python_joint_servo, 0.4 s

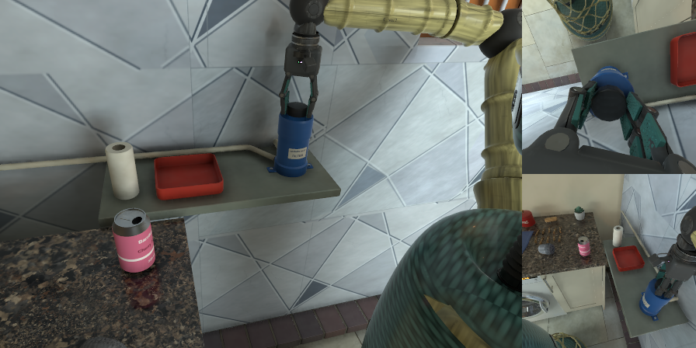R joints 150 42 58 107 133 92 110, 599 -181 1115, 0 -1 -100, 84 54 0, 51. Torso joints 415. Base. Camera 73 490 1444, 58 -61 -54, -70 -71 6
arm.servo_j([2.625, 0.729, 1.009, 1.867, 2.321, 1.605, 1.919])
arm.gripper.move(0.051)
torso.move(0.415)
base.move(0.000, 0.000, 0.000)

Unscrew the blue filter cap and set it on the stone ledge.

arm.servo_j([2.493, 0.779, 1.188, 1.865, 2.257, 1.692, 1.086])
arm.gripper.move(0.041)
